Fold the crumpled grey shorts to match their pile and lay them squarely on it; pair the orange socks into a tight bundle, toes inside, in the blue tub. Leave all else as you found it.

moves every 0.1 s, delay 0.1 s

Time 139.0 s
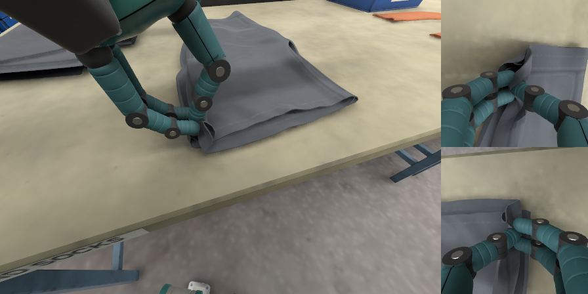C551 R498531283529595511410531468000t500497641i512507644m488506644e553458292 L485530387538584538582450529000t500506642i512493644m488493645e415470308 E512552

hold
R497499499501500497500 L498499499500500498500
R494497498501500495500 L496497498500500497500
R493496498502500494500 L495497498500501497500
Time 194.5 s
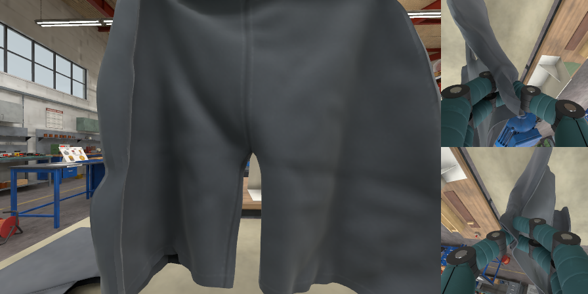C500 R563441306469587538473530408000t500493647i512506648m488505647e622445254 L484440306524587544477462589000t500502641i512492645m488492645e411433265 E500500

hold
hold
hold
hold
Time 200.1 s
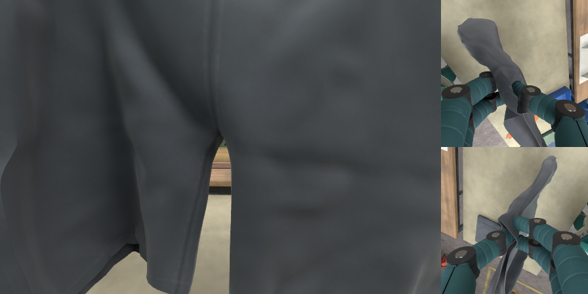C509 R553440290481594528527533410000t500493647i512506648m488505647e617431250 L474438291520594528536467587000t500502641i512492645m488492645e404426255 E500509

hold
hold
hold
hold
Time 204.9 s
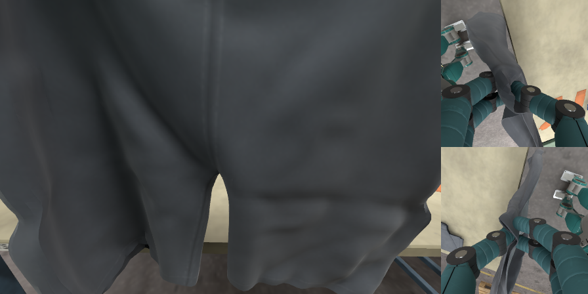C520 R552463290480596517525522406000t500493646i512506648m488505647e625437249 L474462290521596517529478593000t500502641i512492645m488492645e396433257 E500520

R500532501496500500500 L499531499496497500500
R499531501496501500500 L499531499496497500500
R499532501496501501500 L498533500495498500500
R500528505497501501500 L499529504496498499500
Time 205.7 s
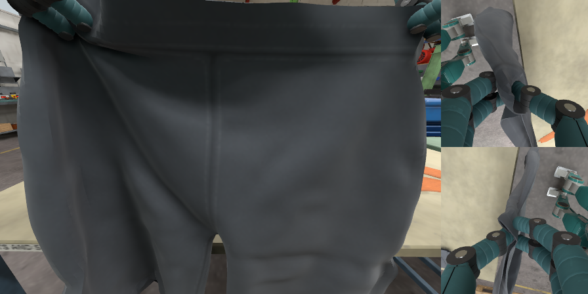C520 R551488295479597509523514404000t500493646i512506648m488505647e626447253 L473486295521597509522486597000t500502641i512492645m488492645e393443260 E500520

R500514522501502500500 L500514521501498500500
R500514521501502500500 L500514521501498500500
R500515521501502500500 L500515521501498500500
R500514522501502500500 L500514521
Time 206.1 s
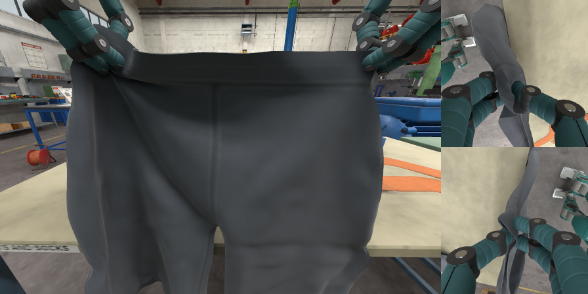C520 R551494305480597510520515403000t500493646i512506648m488505647e624449257 L473493304521597511519486597000t500502641i512492645m488492645e395447264 E500520

R500514522501502501500 L499514521501498500500
R500514521501502501500 L500515521501498500500
R500514521501502500500 L500515521501498500500
R500514521501502500500 L500514521501498500500
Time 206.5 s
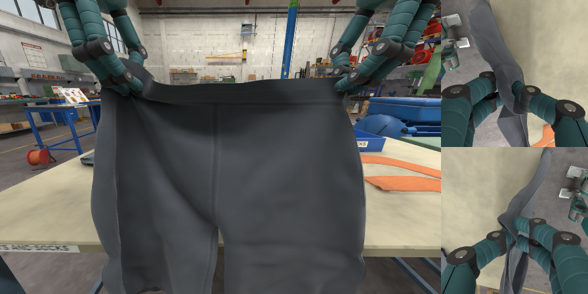C520 R551501314479597512518516403000t500493646i512506648m488505647e622453261 L473499313520597512516485597000t500502641i512492645m488492645e398451267 E500520

R500515521501502500500 L499514521501498500500
R501515521 L500515520
R500516519501501500500e494505508 L500516518501499500500e505506506
R500517517 L500517517e505506505
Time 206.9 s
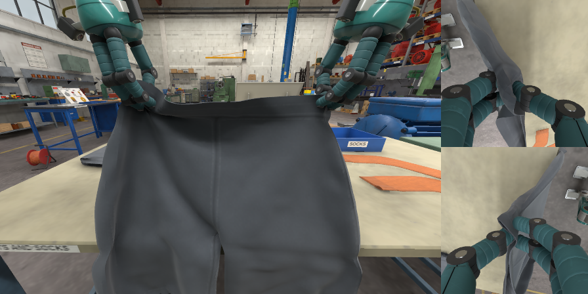C520 R551507323480597513515516403000t500493646i512506648m488505647e619457265 L473506322520597513514484598000t500502641i512492645m488492645e401455270 E500520

R500517516501501500500 L500517516501499499500e505508505
R501516517 L500517516501499499500
R500519516501501500500 L500520516501499500500
R500518516 L499518517
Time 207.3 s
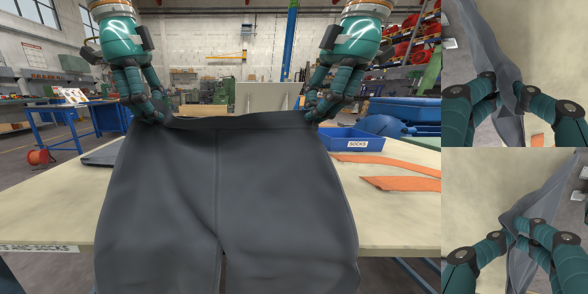C520 R551515330480597514514517403000t500493646i512506648m488505647e616460269 L473513329521597514512483598000t500502641i512492645m488492645e403458273 E500520

R500518517501501501500 L500518517501499500500
R500517517501502501500 L500518516
R500518517 L500518516501499500500
R500518516 L500517516
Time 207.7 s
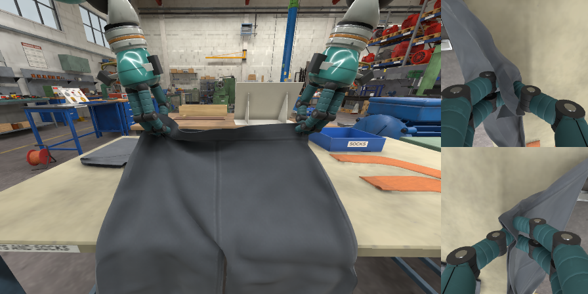C520 R551523337479597515512518402000t500493646i512506648m488505647e612464272 L473521337520597515512482598000t500502641i512492645m488492645e406463276 E500520

R500518516501501500500 L500518516501499500500
R500517516 L500518517
R500518517501501500500 L500518517501499500500
R500518517 L500518516501499500500
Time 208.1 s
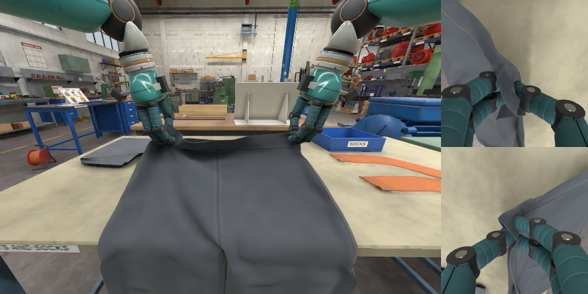C520 R551531344479596516511519402000t500493646i512506648m488505647e608469275 L473529344520596517510481598000t500502641i512492645m488492645e411468279 E500520

R500517516502501500500 L499517515501499500500
R501517515 L500517515502499500500
R501517515502501500500 L500517515
R500517515503501500500 L500517515502500500500
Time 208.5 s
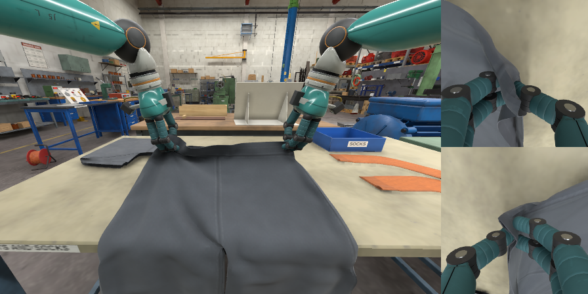C520 R551538351479596518511520403000t500493646i512506648m488505647e603474278 L473537350520596518509480597000t500502641i512492645m488492645e415473281 E500520

R500517515 L500517515503500500500
R500517515502500500500 L500517515503499500500
R500517516502500500500e487508506 L500517515
R500517515502501500500 L500517515502499500500
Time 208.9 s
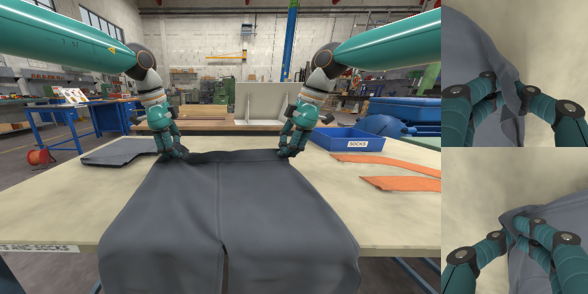C520 R551546358479596521510523403000t500493646i512506648m488505647e598479280 L473544357520596521509477597000t500502641i512492645m488492645e420478282 E500520

R500517515503501500500 L499518515
R500513512 L499513513502500500500
R500507506
R500502502 L500501502
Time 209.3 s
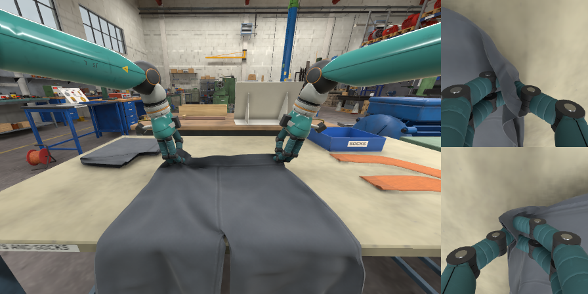C520 R551552364480595524510526404000t500493646i512506648m488505647e593483283 L472551363520595523508475596000t500502641i512492645m488492645e426482284 E500520

hold
hold
hold
L500500500
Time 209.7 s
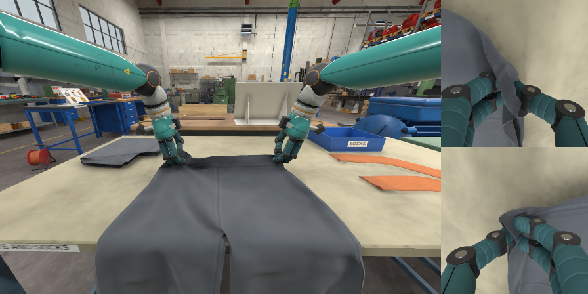C520 R551553364480595524510526404000t500493646i512506648m488505647e592483283 L472551363520595524508474596000t500502641i512492645m488492645e426483284 E500520

hold
B505500500
B515500500
B527500500
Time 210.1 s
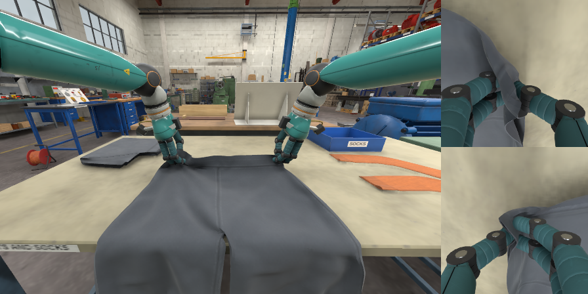C519 R551553364480595524510526404000t500493646i512506648m488505647e592483283 L472551363520595524508474596000t500502641i512492645m488492645e426483285 E500520

B539500500
B549500500
B558500500
B563500500
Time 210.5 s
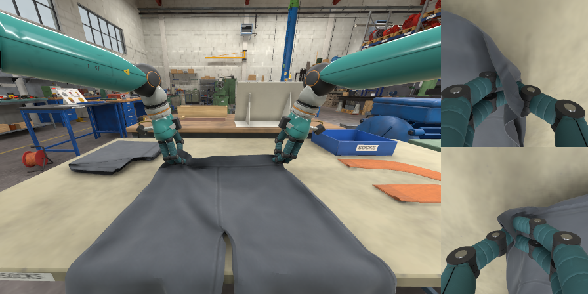C519 R551553364480595524510526404000t500493646i512506648m488505647e592483283 L472551363520595524508474596000t500502641i512492645m488492645e426483284 E500520

B565500500
B565500501
B563500501
B558500500
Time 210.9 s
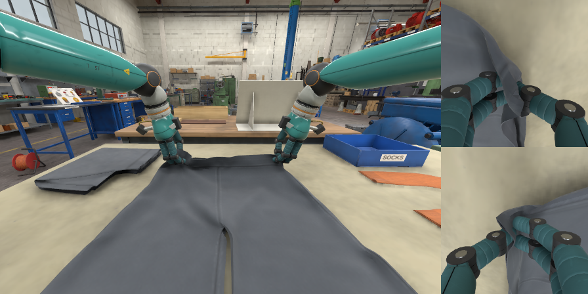C520 R551553364480595524510526404000t500493646i512506648m488505647e592483283 L472551363520595524508474596000t500502641i512492645m488492645e426483284 E500520

B551500500
B543500500
B532500500
B520500500
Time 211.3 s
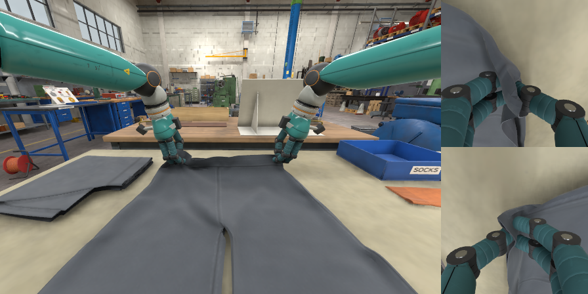C520 R551553364480595524510526404000t500493646i512506648m488505647e592483282 L472552363520595523508474596000t500502641i512492645m488492645e426483283 E500520

B508500500
hold
hold
hold
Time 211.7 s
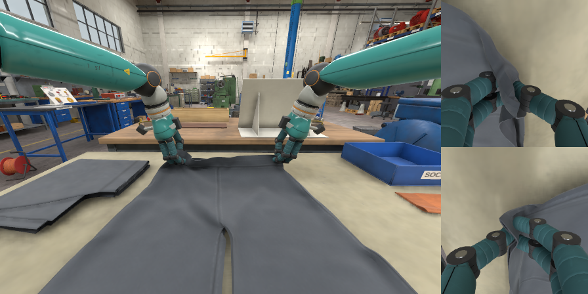C520 R551553364480595524510526404000t500493646i512506648m488505647e592483283 L473551363520595524508474596000t500502641i512492645m488492645e426483284 E500520

R501501501
hold
hold
hold
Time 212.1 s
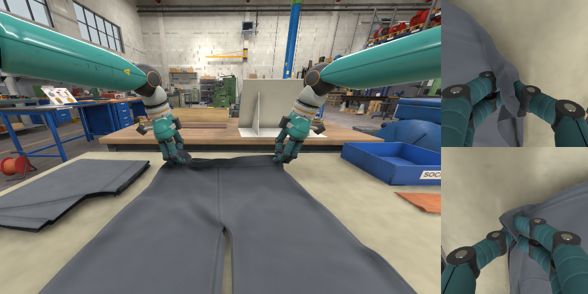C520 R551553364480595524510526404000t500493646i512506648m488505647e592483282 L472551363520595524508474596000t500502641i512492645m488492645e426483284 E500520

R500501500 L500500500
R500511499499500500500e503518501 L500511499499500500500e497508503
R500525498498500500500e508540503 L500524498497500500500e491519508
R501533497497500500500e514553505 L500532497e483528512
